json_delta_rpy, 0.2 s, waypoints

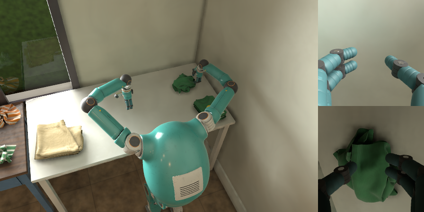R 630 -472 104, 37 -1 -93, -93 3 -37, 42, tips 0 -30 146, 12 29 146, -12 29 147. L 467 143 194, 0 1 -100, 100 1 0, 42, tips 0 30 146, 12 -29 147, -12 -29 147. Base. Camera -726 443 1608, 59 -27 -76, -37 -93 4

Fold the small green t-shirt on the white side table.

{"right": {"position": {"x": -5.0, "y": 1.3, "z": -30.1}, "rotation": {"roll": 0.1, "pitch": 1.2, "yaw": 0.1}, "thumb": {"thumb_x": 0.0, "thumb_y": 0.0, "thumb_z": 0.1}, "index": {"index_x": 0.0, "index_y": 0.1, "index_z": -0.1}, "middle": {"middle_x": 0.0, "middle_y": -0.1, "middle_z": 0.0}}, "left": {"position": {"x": -0.1, "y": 0.0, "z": -0.5}, "rotation": {"roll": -0.1, "pitch": -0.8, "yaw": 0.0}, "thumb": {"thumb_x": 0.0, "thumb_y": -0.2, "thumb_z": 0.0}, "index": {"index_x": 0.0, "index_y": 0.1, "index_z": 0.0}, "middle": {"middle_x": 0.0, "middle_y": 0.1, "middle_z": 0.1}}, "base": {"forward": 0.0, "left": -0.1, "turn_left": 0.0}}
